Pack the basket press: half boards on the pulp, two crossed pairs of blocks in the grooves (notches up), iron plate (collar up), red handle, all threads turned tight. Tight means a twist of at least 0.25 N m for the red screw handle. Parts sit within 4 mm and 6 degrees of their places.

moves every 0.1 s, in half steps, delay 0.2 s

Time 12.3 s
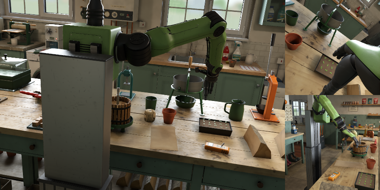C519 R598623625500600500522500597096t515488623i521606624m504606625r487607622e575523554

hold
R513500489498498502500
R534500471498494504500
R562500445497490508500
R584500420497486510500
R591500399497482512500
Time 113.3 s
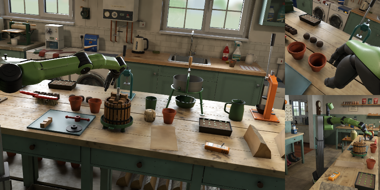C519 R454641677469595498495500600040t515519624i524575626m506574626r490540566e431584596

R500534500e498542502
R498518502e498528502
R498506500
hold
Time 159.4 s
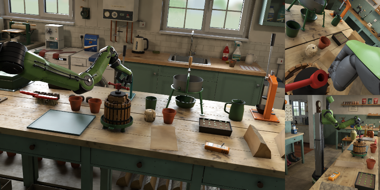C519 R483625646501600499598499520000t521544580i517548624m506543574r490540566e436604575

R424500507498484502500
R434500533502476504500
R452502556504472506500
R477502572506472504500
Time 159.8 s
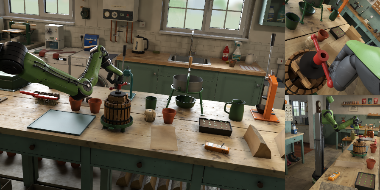C519 R470626641501600496598500519000t521544580i517549625m506543574r490540566e434610572

R503500574508474501500
R529500568508480499500
R550500551508488497500i500502501
R566502529508496495500
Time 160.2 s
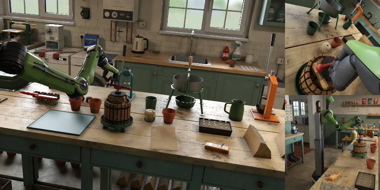C519 R464626654499600499593501537000t521544580i517548625m506543574r490540566e429609579

R574502503506506496500
R572502475502514496500
R557500452498522498500
R533500435494528500500
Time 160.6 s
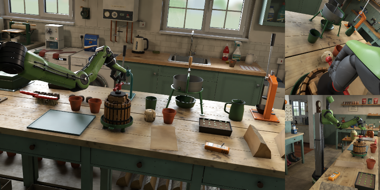C519 R476626661501600504591498541000t521544580i517548625m506543574r490540566e430603582

R507500429492530501500i499501500
R481500429490530503500
R456500441492522503500
R437500460492512503500
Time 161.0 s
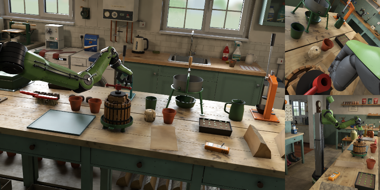C519 R484626651501600501596498526000t521544580i517549625m506543574r490540566e435603577

R427502485496498502500
R425502511498484504500
R436502537500474504500
R454500559504470504500i500497499
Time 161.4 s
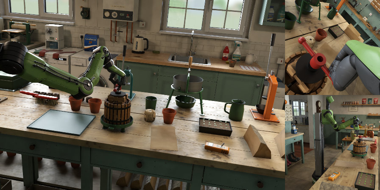C519 R475626640500600496599501514000t521544580i517551625m506543574r490540566e435609572

R474500556506474502500
R488500533i500497499
Ri500497499
hold
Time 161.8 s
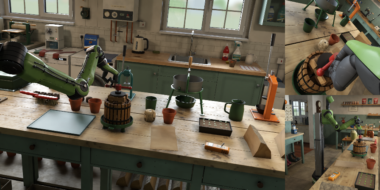C519 R463627650499600498594502533000t521544580i517549625m506543574r490540566e430611576

R500500500500500500500i500499500
R505500516502496500500
R517500543504488500500i500501501
R536500556508484497500
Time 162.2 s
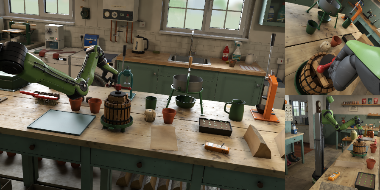C519 R463627651499600498594502534000t521544580i517547624m506543574r490540566e429611577

R554502548508488495500
R568502525506498496500i499503501
R574502499506508496500
R568502471502516496500
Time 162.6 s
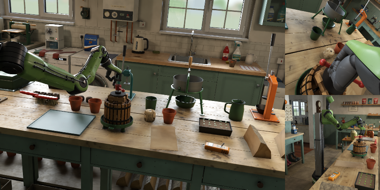C519 R469627660500600502591499542000t521544580i518546624m506543574r490540566e428606581

R554502448498524498500i499504501
R529500434494528500500
R503500428492530503500
R477500431490528503500
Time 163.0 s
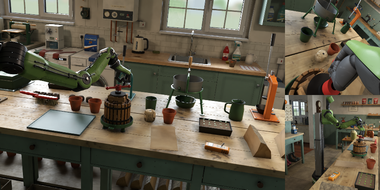C519 R483627656502600503594497533000t521544580i517547624m506543574r490540566e433602580

R452500443490522503500i499504501
R435500465492510503500
R425502489496496502500
R429502517498482502500
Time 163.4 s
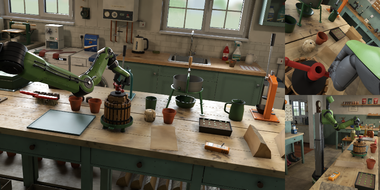C519 R480627642500600497599500514000t521544580i517548625m506543574r490540566e436607573

R439502541502472504500
R458500561504470504500
R481500574506470502500
R511500571508474499500
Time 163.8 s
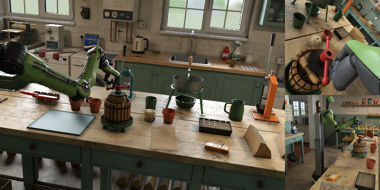C519 R466628644499600496597502524000t521544580i517549625m506543574r490540566e432611573

R537500564508482497500
R557502546508492497500i499503501
R570502523508500495500
R572502493506508496500
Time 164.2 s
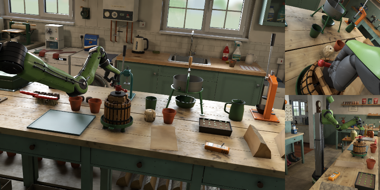C519 R467628658499600501591500541000t521544580i517547624m506543574r490540566e428608580

R568502467502516496500
R550500446498524498500
R527500432494530500500i500501500
R499500428490530503500
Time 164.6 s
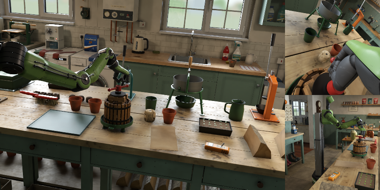C519 R480628659502600504593497537000t521544580i517549625m506543574r490540566e432603581

R473500430490528503500
R450500445490520503500
R433500467i500498500
R425500493496494504500
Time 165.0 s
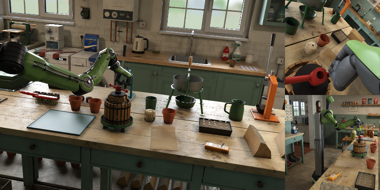C519 R482628645501600498598499517000t521544580i517551625m506543574r490540566e436606574

R427502521498480504500i500496499
R441502544502472504500i501495499
R460500563506468502500i500497499
R489500573508470501500i500497499
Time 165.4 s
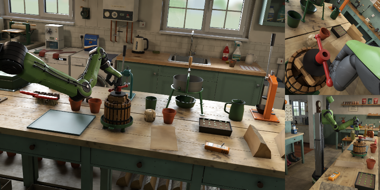C519 R468629642499600495598502520000t521544580i517551625m506543574r490540566e433611572

R515502573508476499500
R541502563508484499500
R559502546508490497500i500501500
R572500521508500495500
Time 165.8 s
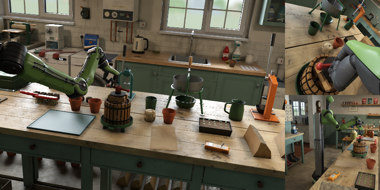C519 R465629655499600500592501539000t521544580i517546624m506543574r490540566e428610579

R578500492506508494500
R570500463502518496500i500502501
R556500440498526498500
R529502424492534501500
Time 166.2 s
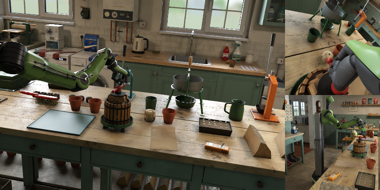C519 R478629661501600504591497541000t521544580i518545623m506543574r490540566e430603582

R498502416490536503500
R477500427490532503500i499502501
R466500446492522503500
R470500468494512502500i499502500
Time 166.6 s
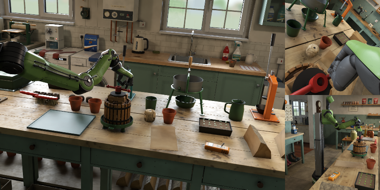C519 R485630647501600500598499520000t521544580i518546624m506543574r490540566e436604575

hold
hold
Ri500502501
Ri500501500
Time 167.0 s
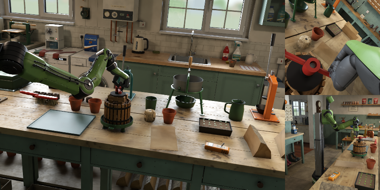C519 R480629639500600496600500509000t521544580i517548625m506543574r490540566e437607571

R494500498i500502501
R492500497500500500500i500501500
R488500495
R486500495498502500500
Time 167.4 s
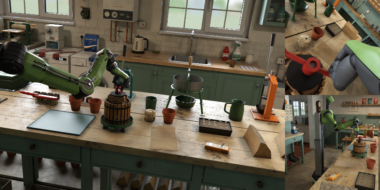C519 R480630639500600495600500509000t521544580i517549625m506543574r490540566e437607571

R484500495i499500500
R484500495
R486500497
Ri500495499
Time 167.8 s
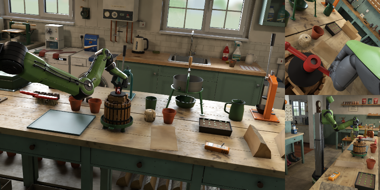C519 R478630638500600495600501508000t521544580i517550625m506543574r490540566e437608571

hold
Ri500495498
hold
R492498499i501493498
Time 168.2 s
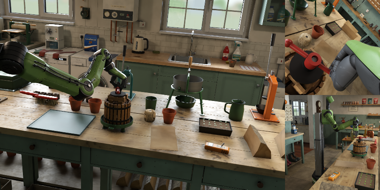C519 R477630638500600495600501508000t521544580i516554626m506543574r490540566e436609571

R488498499i501491497
R486498499500498500500
R484498499i502489497
R482498499498498500500i502488497
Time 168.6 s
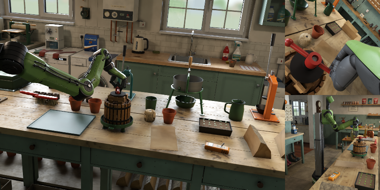C519 R476630638500600495600501508000t521544580i516555627m506543574r490540566e436609570

R480498499498498500500i502487496
R482500499500496500500
R486500501500498500500i502485495
Ri503483495
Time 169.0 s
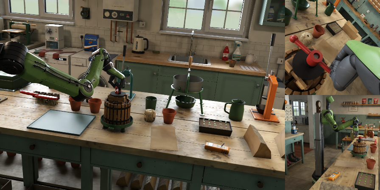C519 R474630637500600494600501510000t521544580i516556627m506543574r490540566e436610570

Ri503482494
Ri503481494
R496498500i503481493
R508496501500502500500i503481493
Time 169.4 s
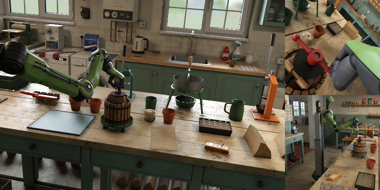C519 R474630637500600494599501510000t521544580i516555626m506543574r490540566e436610570

R514476503i504481492
R516446505504498498500i502482492
R506424500504494496500
R493416488502492494500i499502501
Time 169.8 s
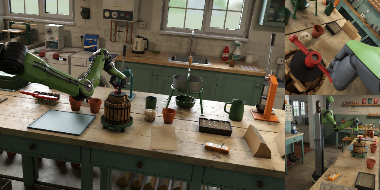C519 R476629638500600494600501509000t521544580i520545624m506543574r490540566e436609571

R484422477501490490500i499505503
R482436473505490482500i499506503
R480458477509490479500i499504502
R483474483507490481500i500502501
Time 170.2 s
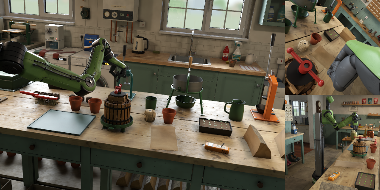C519 R475612636505600496599496514000t521543580i518541622m506543574r490540566e439604572

R487488493505492488500i499502501
R496496498502496494500
R498500502500498498500i500502501
R498500502i500502501
